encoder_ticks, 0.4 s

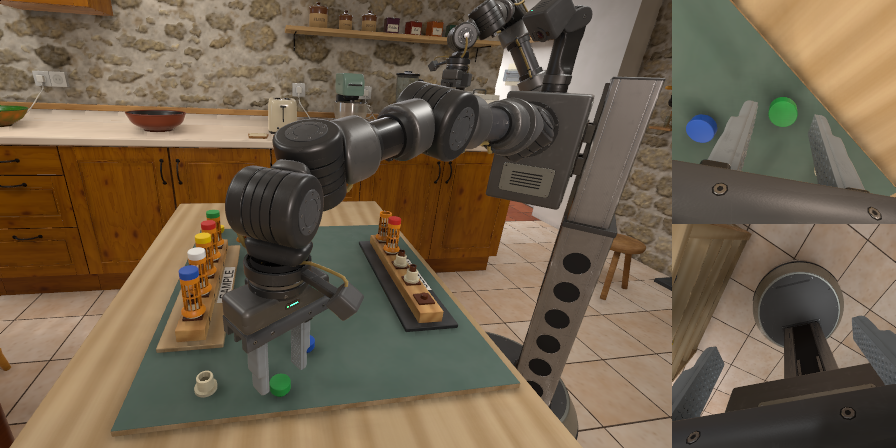R joints 149 3 -96 112 -57 52 -148, 317 16 1144, 0 0 -100, 0 -100 0, 110. L joints -43 105 -38 29 -25 71 68, 179 927 897, 0 -1 -100, 17 98 -1, 45. Torso joints 646. Base. Camera -49 1160 1222, 52 -77 -38, -82 -58 5
3743,2077,952,3323,1402,2637,369,110,1562,3242,1611,2373,1769,2857,2827,45,646,0,0,2048

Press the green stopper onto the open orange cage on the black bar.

3742,2077,952,3322,1402,2638,369,110,1556,3239,1621,2379,1774,2845,2833,45,646,0,0,2048
